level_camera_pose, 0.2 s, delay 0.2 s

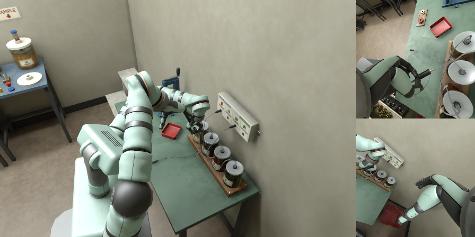R -19 586 602, 0 100 0, 97 0 24, 81, tips 13 -10 103, 18 89 104, 3 90 105. L 80 926 882, 45 89 -7, 88 -46 -13, 0, tips 14 -29 90, 17 -43 92, 5 -37 53. Base. Camera 1981, -1 68 73, 100 2 0
R495647401500600500597500524081t500500500i500500500m500500500 L520732470545589493588454487000t500500500i500500500m500500500 B500500500

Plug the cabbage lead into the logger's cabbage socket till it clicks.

L536728482551583476564445447000t501494498i501506496
